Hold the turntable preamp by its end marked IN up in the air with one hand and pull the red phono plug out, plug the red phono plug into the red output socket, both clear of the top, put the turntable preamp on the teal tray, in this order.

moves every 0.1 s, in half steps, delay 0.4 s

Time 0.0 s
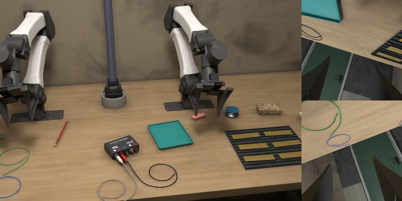C530 R397670505520566428598483512075 L548672528502566425599511512075

hold
R510502498500490500500 L493498499503502503500
R524506497497476500500 L483496498505506507500
R546510493496456502500 L466490496509510514500
R570512490493436502500 L447482493511514521500
R589518490492422503500 L434478490513518525500
R594520490492416503500 L431478490514518526500
R593518488490416502500 L433480491517518526500
R593514486490416502500 L433478491517520526500
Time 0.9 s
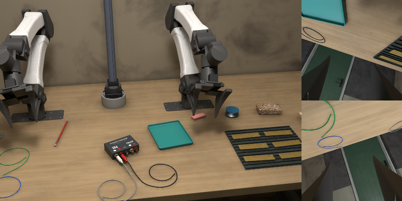C530 R401670504529566430595483525075 L546673528497569428598515510075

R591508484486418501500 L434476490517520526500
R591508482486416501500 L434478490517520526500
R587510486487416499500 L436480491517518526500
R586514490490416502500 L436482494517518526500
R585518497492418501500 L436480494517520526500
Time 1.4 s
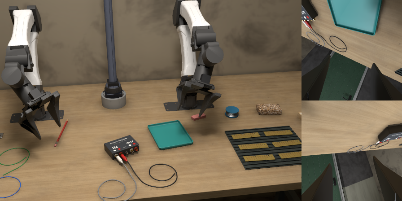C530 R423676503567565464557487582075 L530668525472574439594534498075

R586520499493416502500 L435478496517520529500
R581520499493422502500 L439478497516518525500
R572516497494432500500 L446480498516516522500
R558512498496446499500 L457484497512512516500
R545508497498460499500 L466488496509510514500
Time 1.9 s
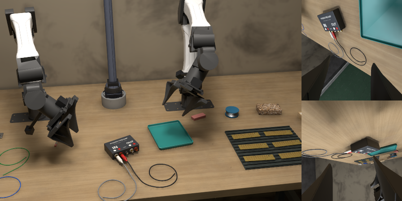C530 R442680501576565507494496600075 L516664523449573455584553490075

R528506498498474499500 L477490499508506509500
R517504499500486500500 L486492501505504507500
hold
hold
hold
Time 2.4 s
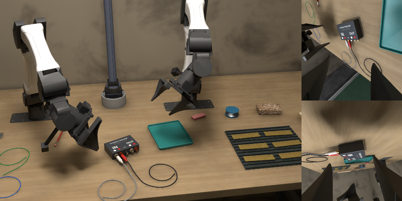C530 R455683500565567537451500587075 L506662522436569466575564487075

R511506502
R520510507501498498500
R532516515504498498500
R538522523
R541526529510500501500
R540528530
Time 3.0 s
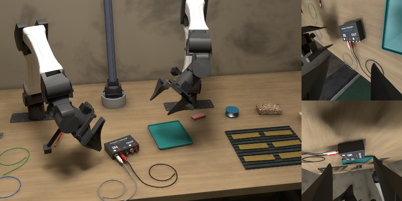C530 R456683500564566539448500585075 L506661522435568467575565487075

R537528527510500501500
R533530526
R525532520
R517532517
R511530512
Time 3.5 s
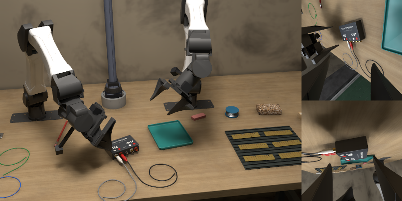C530 R464686504564565541447499585075 L506661522435568467575565487075

R509526511503500503500
hold
hold
hold
R498510506502502501500
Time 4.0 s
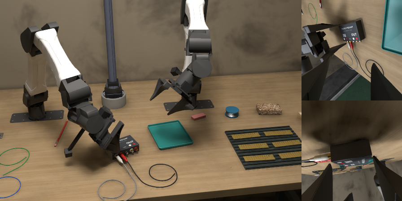C530 R469691507564564542447498585075 L506661522435568467575565487075

R496508507
R495504509
R498498506499500502500
hold
hold
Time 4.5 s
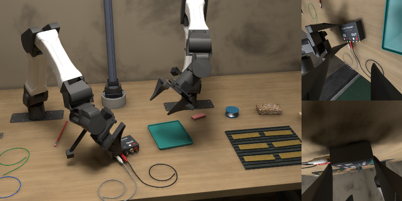C530 R470692507564564542447497585075 L506661522435568467575565487075

R500498503499502502460
R500496503499502502460
R499496504499500502460
R497498503497500500490
R497496503497500500490
R499496504499500502490
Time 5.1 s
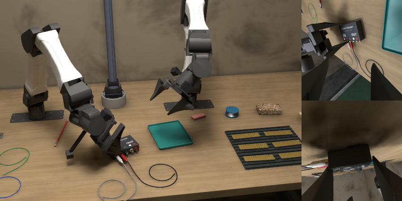C530 R470693508564565542448497585065 L506661522435568467575565487075

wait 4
R502484507500498497500 L492494501505502504500
R505470510498498493500 L489494501506504505494
R508448515498496487500 L483490501509504508500
R514426520496494480500 L477486501512506511494
R517410529495490472500 L473484503514506512500
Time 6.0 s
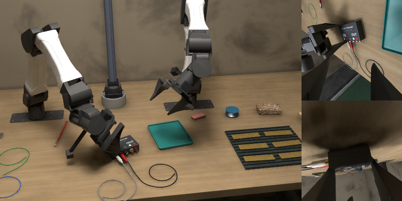C530 R470693508564565541448497585065 L506661522435568467575565487075

R521404537495488463500 L472486502515506510493
R519408548495486458500 L472488505515506510500
R517414560496484454500 L473488503514508512494
R515420561494482452500 L475488504514508512500
R517422560493480451500 L473488503515506510494
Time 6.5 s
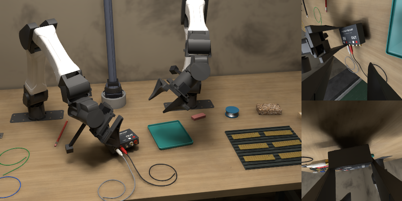C530 R470686511566562542446501584065 L503660522430567474571570490063

R515424559491482450500 L470486503513506509500
R514426557491482450500 L470486503513506509494
R512432550493484454500 L473486503514506512500
R512442540493486462500 L473486503514506512493
R512454526495490472500 L475486504515508510500
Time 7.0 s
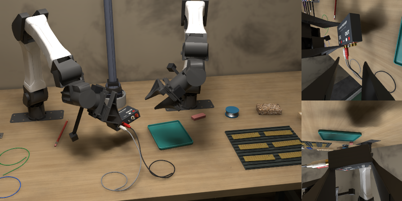C530 R471672522575545548440518578065 L498658523425564484565576494044

L473484503515508510500
L475484504515506510500
L476486506514506512500
L479488506512506511500
L482490503509504508500
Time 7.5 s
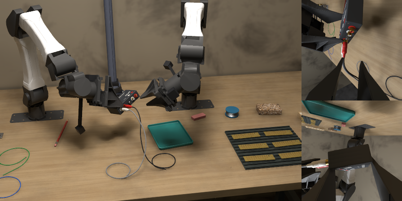C530 R471665531579531553439533572065 L493656523420560491560580497031

L487492499507502504500
hold
L494496500503502503500
hold
hold
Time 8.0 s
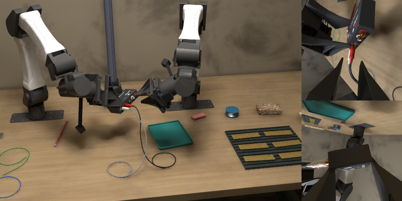C530 R471665532579530554439533572065 L488654524416554501554584502031

L489504504499502504500
L482510505496502505500
L475522504492502506500
L472526505492500506500
L473522500493500505500
L476514494495500503500
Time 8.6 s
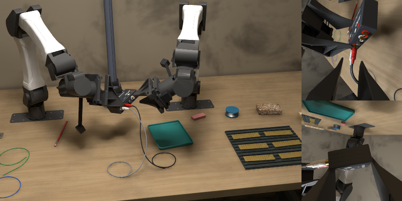C530 R471665532579530554439533572065 L487654524416554501554584502031

L481508491
L487508494
L491510498501500498500
hold
hold
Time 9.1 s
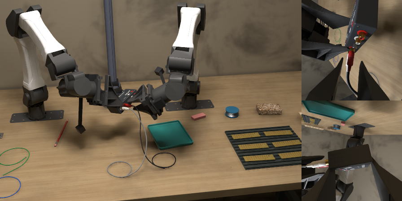C530 R471665532579530554439533572065 L482659523414552499552586499031

hold
L498510506
L498510509503498497469
L499508510
hold
hold
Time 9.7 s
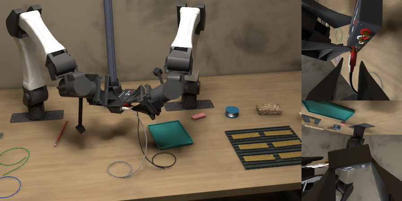C530 R471665532579530554439533572065 L480659522414551498551586497031

L499502504
hold
hold
hold
R503478518505496491500 L506500490499494492500
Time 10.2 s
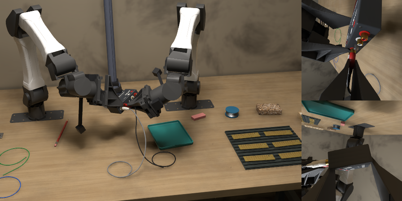C530 R471665532579530554438533572065 L480660523414551498551586499010

R493488532517496499500 L513496474499486486500
R484498542526496507500 L514492459497482479500
R474506554532496515500 L516488445491478476500
R465514567541496523500 L520486429487474475500
R454520582550496531500 L524482415481472476500
R444526597559498539500 L531480402476468476500
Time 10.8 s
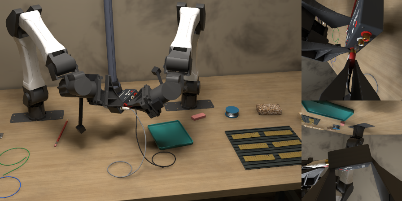C530 R471665532578530554438532572065 L481660523416553498553584502010

R435530610568498547500 L534476389468468479500
R434532615 L533474390453478490500
R432532616571496547500 L530474393439490505500
L529472395429496517500
L529472398426498523500
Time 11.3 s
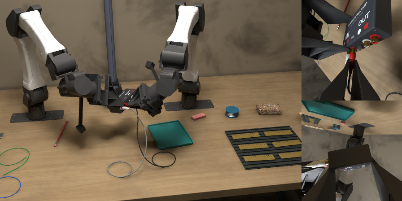C530 R471666533578531554438531572065 L481660522426567498566573518010

L529468400422498525500
L529466403422498525500
L528466408422498528500
L528466410424500526500
L527466415424500526500
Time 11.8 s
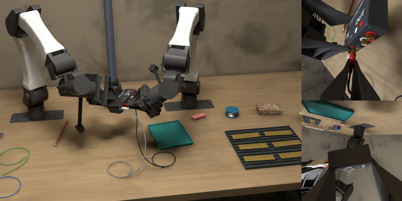C530 R470666533578532554438530572065 L481660522420560498559580508010

L527466418427498526500
L527466418435494520500
hold
L527466418
hold
